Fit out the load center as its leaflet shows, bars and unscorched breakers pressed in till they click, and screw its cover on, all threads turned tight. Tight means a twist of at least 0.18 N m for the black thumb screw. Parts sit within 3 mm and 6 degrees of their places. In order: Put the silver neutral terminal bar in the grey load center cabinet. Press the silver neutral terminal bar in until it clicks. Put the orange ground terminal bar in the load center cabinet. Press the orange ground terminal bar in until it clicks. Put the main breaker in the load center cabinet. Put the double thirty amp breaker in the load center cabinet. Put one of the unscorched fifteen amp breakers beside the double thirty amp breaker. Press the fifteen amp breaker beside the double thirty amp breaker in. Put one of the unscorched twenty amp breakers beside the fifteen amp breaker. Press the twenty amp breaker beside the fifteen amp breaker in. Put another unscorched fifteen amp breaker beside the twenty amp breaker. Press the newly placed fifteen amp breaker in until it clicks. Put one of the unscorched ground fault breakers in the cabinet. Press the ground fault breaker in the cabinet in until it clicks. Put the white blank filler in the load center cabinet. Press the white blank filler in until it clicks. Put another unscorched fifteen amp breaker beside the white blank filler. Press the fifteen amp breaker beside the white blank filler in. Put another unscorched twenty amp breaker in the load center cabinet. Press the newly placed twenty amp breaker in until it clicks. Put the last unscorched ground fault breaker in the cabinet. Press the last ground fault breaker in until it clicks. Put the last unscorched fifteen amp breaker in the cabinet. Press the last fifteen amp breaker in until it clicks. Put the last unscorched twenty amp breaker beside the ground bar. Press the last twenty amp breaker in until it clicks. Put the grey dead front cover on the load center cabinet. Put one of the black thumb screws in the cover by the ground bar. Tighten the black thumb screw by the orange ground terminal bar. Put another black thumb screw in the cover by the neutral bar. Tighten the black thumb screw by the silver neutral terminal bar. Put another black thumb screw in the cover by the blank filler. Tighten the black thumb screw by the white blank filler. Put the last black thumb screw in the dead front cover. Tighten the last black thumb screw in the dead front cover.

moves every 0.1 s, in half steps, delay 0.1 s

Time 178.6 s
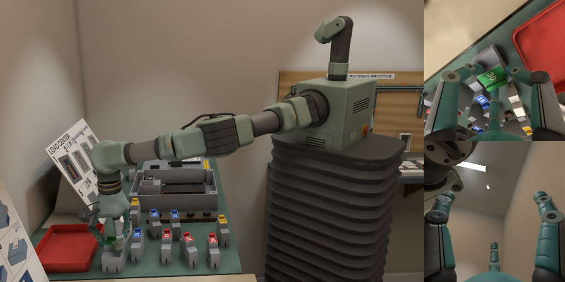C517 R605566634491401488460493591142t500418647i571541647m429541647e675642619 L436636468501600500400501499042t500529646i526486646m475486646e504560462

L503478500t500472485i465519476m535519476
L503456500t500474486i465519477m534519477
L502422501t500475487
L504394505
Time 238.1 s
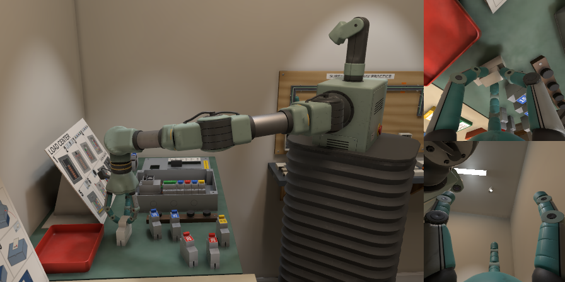C517 R610566632492401487448493585142t500418647i571541647m429541647e681643627 L436635500500600500507500600024t500520646i518490647m482490647e503563484

L502494501t500487494
L503478502
L503458502
L504424501
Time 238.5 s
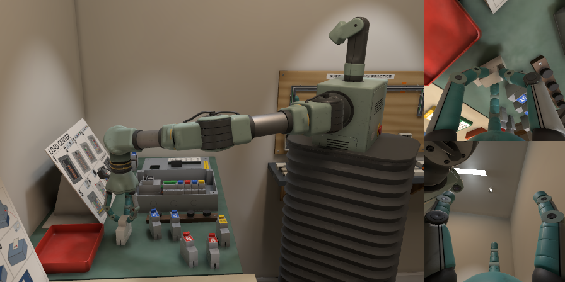C517 R609566632492401487448493585142t500418647i571541647m429541647e681643627 L435633500500600500507500600022t500518645i517491646m483491646e503563484

L506394502
L516374519
L530372544
L552402578498498499500
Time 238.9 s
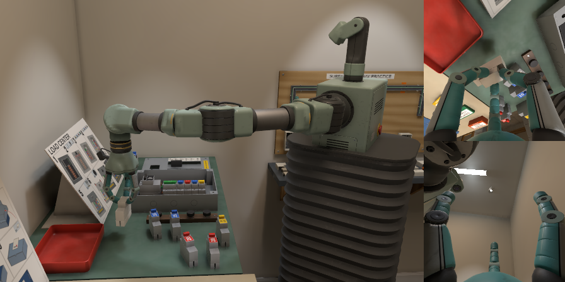C517 R609565632492401487448492585142t500418647i571541647m429541647e681643627 L436617502500600501507499600022t500518645i517491646m483491646e504556482

L570438608498496499500
L584472630498494499500
L588486638500492500500
L589494641501492498500
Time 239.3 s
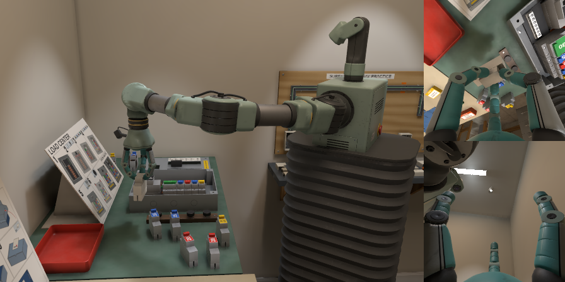C517 R610566632492401487448493585142t500418647i571541647m429541647e681643627 L448607520499600500504500600022t500518645i517491646m483491646e506550480

L590496639501492498500
L592496641501492498500
L592496641501492498500
L592498641501492498500
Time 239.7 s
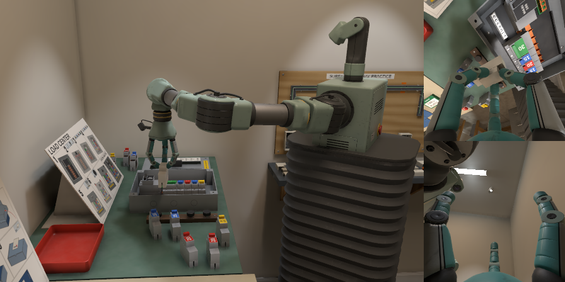C517 R609566632492401487448493585142t500418647i571541647m429541647e680643627 L464606547500600500499500600022t500518645i517491646m483491646e502551488

L589496641502492501500
L590498639500492500500
L588500638
L586514634501494498500
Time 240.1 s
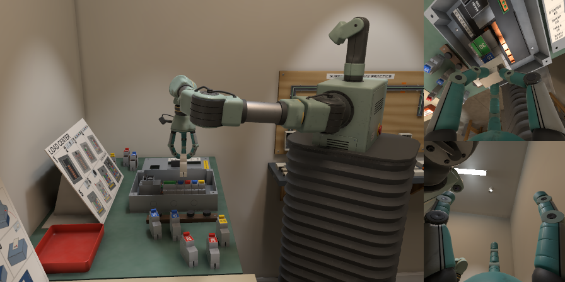C517 R609566632492401487448493585142t500418647i571541647m429541647e680643627 L477606568500600500495500600022t500518645i517491646m483491646e498551499

L578534621
L553568584
L529592542
L511592512m519508490
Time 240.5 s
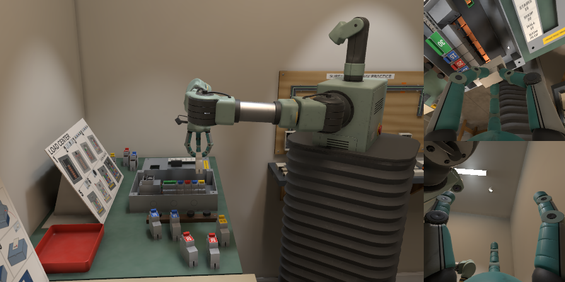C517 R610566633492401487448493585142t500418647i571541647m429541647e681643627 L489616587500600500493500600022t500518645i517491646m483491646e495557517

L504572501
L502542497
hold
hold
